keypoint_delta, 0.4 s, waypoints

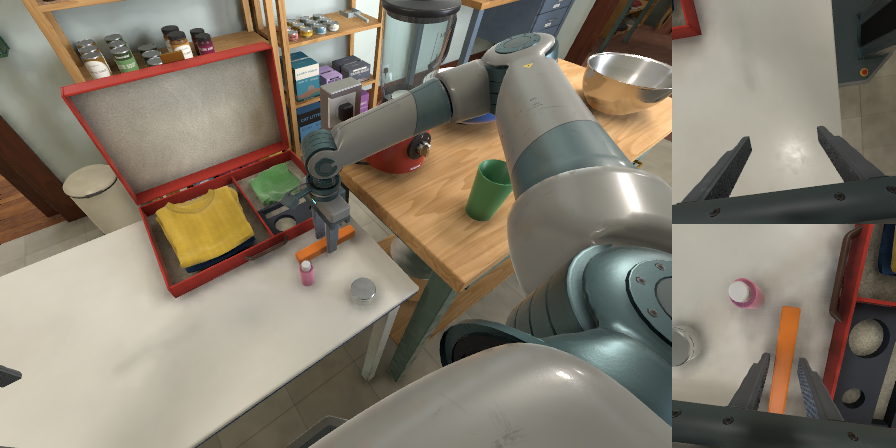R -24 597 455, 0 100 0, -56 0 83, 42. L -449 482 69, 0 100 0, 56 0 -83, 100. Base. Camera 624, 0 76 65, 100 0 0

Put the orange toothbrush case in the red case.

R500503501493499509506499489 L499500500 B500500500
